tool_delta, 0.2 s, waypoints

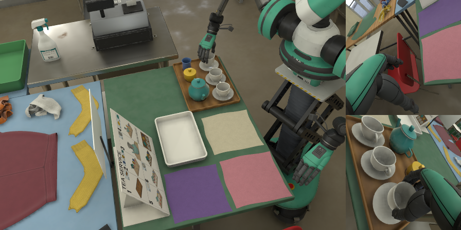R 121 1205 1556, 1 100 -1, -56 0 -83, 62, tips 15 9 125, 21 85 125, 4 86 125, -13 81 122, -28 82 109. L 426 1113 710, 0 100 -1, 81 0 58, 96, tips 15 12 123, 21 -106 124, 4 -106 125, -13 -107 122, -28 -104 102. Base. Camera 1282, -5 73 68, 100 7 0

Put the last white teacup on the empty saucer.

R501500502500500500485t500515499i500491500m500494500r500500500 L500500500 B500500500
